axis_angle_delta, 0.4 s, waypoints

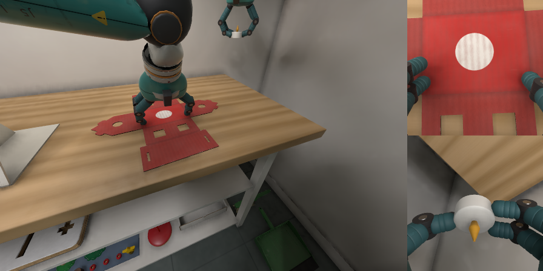R 646 -482 174, 17 -19 -97, 75 66 0, 30, tips 0 -26 130, 12 23 130, -12 20 130. L 501 -126 20, 52 -5 -85, -20 -98 -6, 101, tips 0 60 145, 12 -58 147, -12 -58 147. Base. Head -32 39. Camera 174 -45 205, 66 -41 -63, -53 -85 0

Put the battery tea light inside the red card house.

right position: 0.0 0.0 0.0; gripper: 1.5; thumb: 0.0 0.6 -0.2; index: 0.0 -0.6 -0.3; middle: 0.0 -0.3 -0.1
left position: -5.3 -2.0 -0.8; rotation: 0.08 0.14 0.99 2.9; gripper: 10.7; thumb: 0.0 0.6 -0.1; index: 0.0 0.0 0.0; middle: 0.0 0.1 0.0
base: 0.0 0.0 0.0
